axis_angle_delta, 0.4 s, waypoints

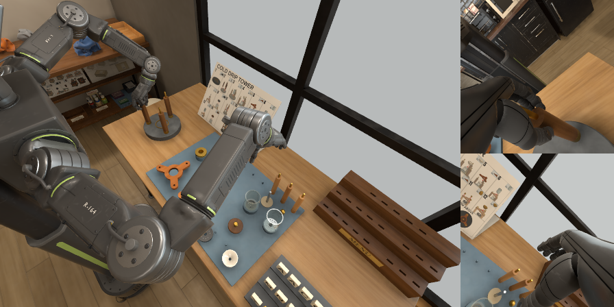R 519 -443 335, 0 0 -100, 100 0 0, 81, tips 13 -10 103, 18 89 104, 3 90 105, -11 90 102, -24 88 86. L 422 213 149, 0 0 -100, 100 6 0, 22, tips 15 -22 104, 20 -57 105, 5 -57 105, -8 -36 47, -18 -35 42. Base. Camera 169 -658 820, 44 44 -78, 74 -67 3

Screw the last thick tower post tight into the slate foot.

right position: 0.0 0.0 0.0
left position: -0.1 0.1 -0.1; rotation: 0.01 0.00 1.00 46.3; gripper: 2.7; thumb: 0.0 0.2 0.0; index: 0.0 -0.2 0.0; middle: 0.0 -0.2 0.0; ring: 0.0 0.0 0.0; little: 0.0 0.0 0.0
base: 0.0 0.0 0.0
